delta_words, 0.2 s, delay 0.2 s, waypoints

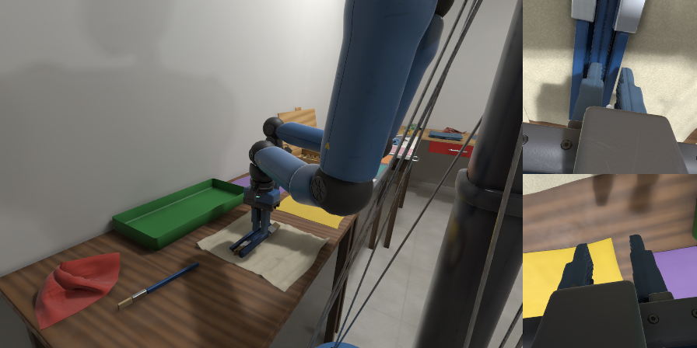R 47 369 923, -1 100 0, -84 -1 54, 40. L 15 407 714, 0 100 0, 86 0 -51, 18. Base. Camera 456, 1 32 95, 100 -4 0

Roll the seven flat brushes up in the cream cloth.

R right 0 L left 10 up 20 near 10 tipaway 0 open 3 B499500500
